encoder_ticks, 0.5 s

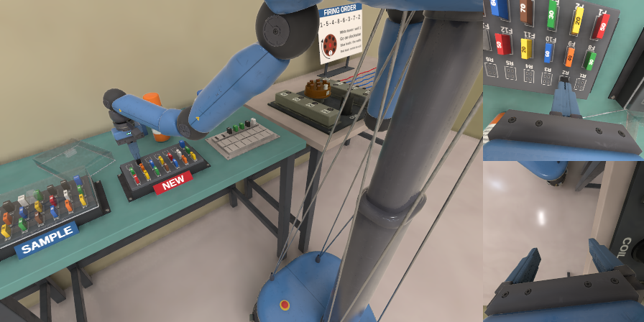R joints 69 3 110 0 -114 7, 210 -556 47, 0 0 -100, 97 24 0, 94. L joints 28 40 60 0 -100 -28, 595 486 85, 0 1 -100, 0 100 1, 1. Torso joints 830. Base. Camera -300 568 614, 68 -42 -60, -56 -82 -6
2832,2087,3305,2050,751,2133,94,2362,2508,2736,2043,905,1732,1,830,0,0,2048

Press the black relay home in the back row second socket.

2835,2088,3302,2051,752,2131,94,2349,2490,2783,2048,877,1746,26,830,0,0,2048
